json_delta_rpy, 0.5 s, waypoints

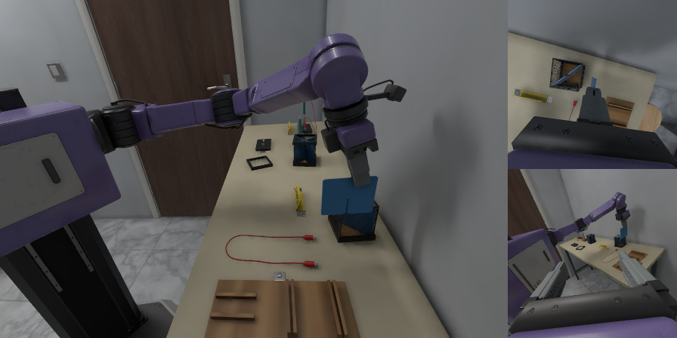R 352 -173 301, 2 100 -7, 100 -3 -4, 94. L 631 430 197, 22 18 -96, 64 -77 0, 2. Base. Camera 749 7 444, -60 65 -47, 76 64 -9

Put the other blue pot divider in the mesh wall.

{"right": {"position": {"x": -0.1, "y": 0.0, "z": 0.0}}, "left": {"position": {"x": -20.8, "y": 71.2, "z": 10.5}, "rotation": {"roll": 0.0, "pitch": 0.0, "yaw": 37.3}, "grip": 0.03}, "base": {"forward": -0.1, "left": 0.0, "turn_left": 0.0}}
